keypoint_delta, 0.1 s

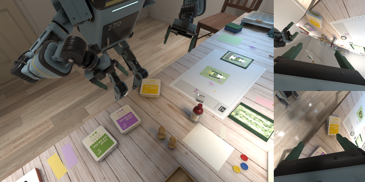R -134 427 454, 47 87 17, 86 -49 15, 110. L 160 376 615, -39 39 -84, 92 27 -30, 110. Camera 1285, -7 74 67, 100 9 0

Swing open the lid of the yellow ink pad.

R546491511480498514489513504 L498525514495461482496480498
